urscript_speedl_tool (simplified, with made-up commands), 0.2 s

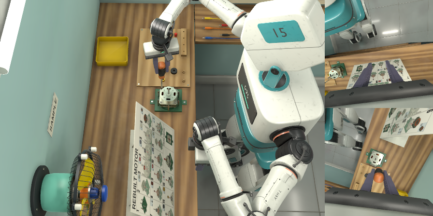R -10 1350 883, 0 100 0, -98 0 -19, 31. L 121 1295 473, 0 100 0, -2 0 -100, 51. Base. Camera 1578, 0 89 46, 100 1 0

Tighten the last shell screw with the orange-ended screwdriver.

right: speedl(in_tool([-0.003, -0.006, -0.001, 0.00, -0.01, -2.15]), a=5)
right: rq_move(211)
left: speedl(in_tool([0.000, 0.000, 0.000, 0.00, 0.00, 0.00]), a=5)
left: rq_move(154)
set_base([0.000, 0.000, 0.00])
